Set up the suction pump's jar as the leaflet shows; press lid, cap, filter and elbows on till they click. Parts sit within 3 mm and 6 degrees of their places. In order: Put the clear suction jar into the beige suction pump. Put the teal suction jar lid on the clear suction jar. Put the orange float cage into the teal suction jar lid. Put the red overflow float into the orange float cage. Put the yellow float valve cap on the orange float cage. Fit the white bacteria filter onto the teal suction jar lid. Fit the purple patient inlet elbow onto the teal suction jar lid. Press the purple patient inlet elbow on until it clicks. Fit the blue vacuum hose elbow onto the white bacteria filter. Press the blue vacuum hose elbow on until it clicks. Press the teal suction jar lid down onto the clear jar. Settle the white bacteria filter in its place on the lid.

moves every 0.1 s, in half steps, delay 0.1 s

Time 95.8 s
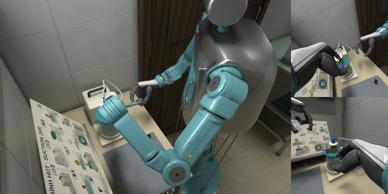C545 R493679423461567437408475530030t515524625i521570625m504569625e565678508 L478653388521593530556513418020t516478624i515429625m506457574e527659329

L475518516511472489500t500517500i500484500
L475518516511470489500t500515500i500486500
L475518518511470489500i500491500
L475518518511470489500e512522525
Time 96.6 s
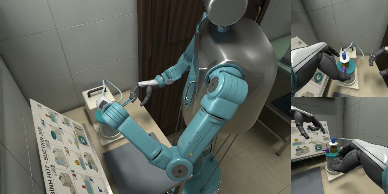C545 R493679423461567437408475530030t515524625i521570625m504569625e565678508 L467660396519583552586512450050t516498624i515409626m506457574e532667337

L477518518511470489500
L475518518511470489500
L475516518511470489500
L477518518509470489500
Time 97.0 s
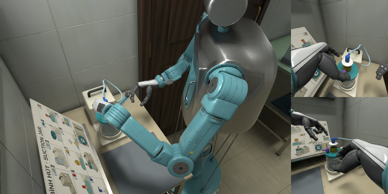C545 R493679423461567437408475530030t515524625i521570625m504569625e565678508 L462663400513577563596508471050t516498624i515409626m506457574e534671342

L479518516509470489500
L481514514509474491500
L487508509505484493500
L494506505
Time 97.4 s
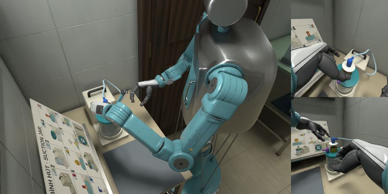C545 R493679423461567437408475530030t515524625i521570625m504569625e565678508 L457666404505571570600501492050t516498624i515409626m506457574e536674349

L498502502500498500500
L500500500
hold
hold
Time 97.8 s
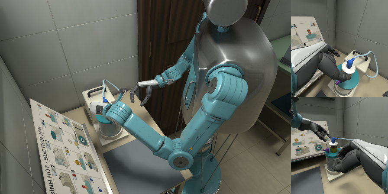C545 R493679423461567437408475530030t515524625i521570625m504569625e565678508 L456667404503571571600500496050t516498624i515409626m506457574e536674350

hold
L501510510
L502522522
L502528528
L502530528t499496500i500502500
